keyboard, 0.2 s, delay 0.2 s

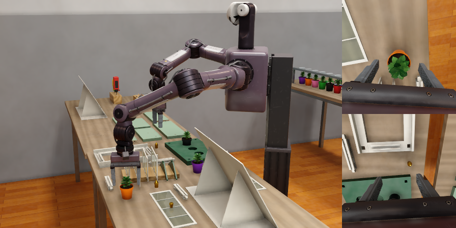R -75 580 2001, 0 100 0, -38 0 93, 74. L -183 662 1451, 0 100 0, -100 0 -6, 86. Base. Camera 732, 0 26 97, 100 1 0

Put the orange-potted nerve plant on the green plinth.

L> f10 x20
